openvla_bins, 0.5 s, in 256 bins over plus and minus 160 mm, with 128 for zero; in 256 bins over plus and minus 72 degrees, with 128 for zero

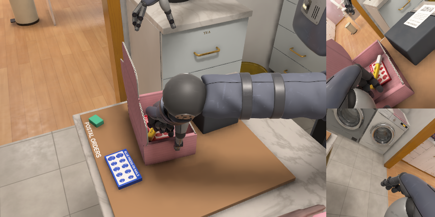R -26 -268 1008, 2 78 63, -100 5 -3, 96, tips 15 -12 123, 21 106 124, 4 106 125, -13 107 122, -28 104 102. L 24 68 702, 2 78 62, 29 59 -75, 16, tips 15 -25 124, 15 -69 125, 6 -43 74, -10 -40 66, -21 -40 59. Base. Camera 574, -2 -78 -63

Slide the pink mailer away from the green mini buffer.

128 128 128 128 128 128 255 128 128 128 128 128 128 128 128 128 128 128 128 128 128 128 128 131 131 128 128 128 30 127 124 128 128 132 128 128 128 128 128 128 128 128 128 128 128 128 128
